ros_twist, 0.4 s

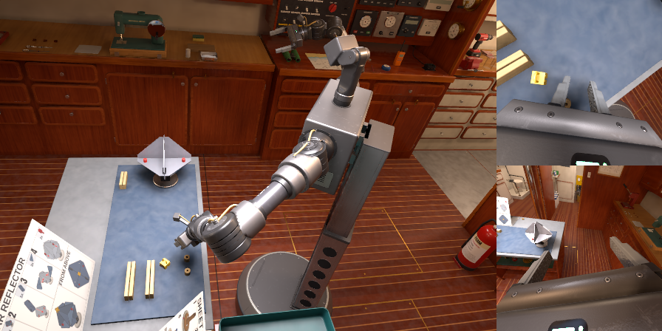R 462 -451 1417, 81 48 -35, 58 -74 34, 110. L 437 429 901, 50 -12 -86, -22 -98 1, 34. Base. Camera -5 1141 2018, 23 -73 -64, -91 -40 13

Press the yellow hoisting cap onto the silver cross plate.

right_twist: {linear: {x: 0.000, y: 0.000, z: 0.000}, angular: {x: 0.00, y: 0.00, z: 0.00}}
right_gripper: {position: 0.110}
left_twist: {linear: {x: 0.029, y: 0.114, z: -0.001}, angular: {x: 0.00, y: 0.00, z: 0.21}}
left_gripper: {position: 0.034}
cmd_vel: {linear: {x: 0.000, y: 0.000}, angular: {z: 0.000}}
